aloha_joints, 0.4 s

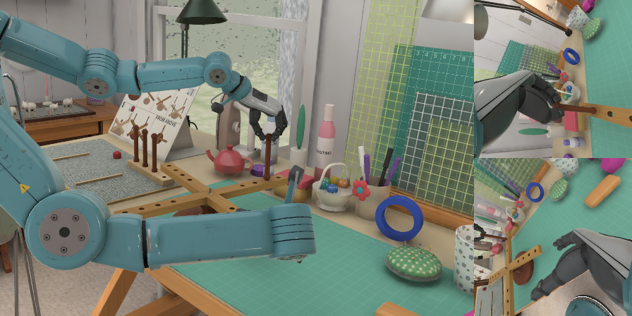R joints 36 23 0 59 74 -82 36, 541 -233 171, -17 96 -22, 77 -1 -64, 96, tips 15 -12 123, 21 106 124, 4 106 125. L joints 63 6 -38 49 16 -53 -6, 719 157 224, 30 29 -91, -88 46 -14, 14, tips 16 -29 125, 24 -57 125, 7 -59 126. Torso joints 420. Base. Camera 199 -949 573, 35 88 -32, 94 -35 5
[1.105, 0.104, -0.662, 0.847, 0.282, -0.919, -0.098, 0.14, 0.016, -0.029, 0.125, 0.024, -0.057, 0.125, 0.007, -0.059, 0.126, 0.622, 0.401, -0.003, 1.026, 1.293, -1.437, 0.637, 1.00, 0.015, -0.012, 0.123, 0.021, 0.106, 0.124, 0.004, 0.106, 0.125, 0.420, 0.000, 0.000, 0.000]

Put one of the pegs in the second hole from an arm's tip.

[1.099, 0.102, -0.664, 0.839, 0.279, -0.906, -0.096, 0.00, 0.016, -0.035, 0.123, 0.024, -0.056, 0.125, 0.007, -0.056, 0.124, 0.622, 0.401, -0.003, 1.026, 1.293, -1.437, 0.637, 1.00, 0.015, -0.012, 0.123, 0.021, 0.106, 0.124, 0.004, 0.106, 0.125, 0.420, 0.000, 0.000, 0.000]
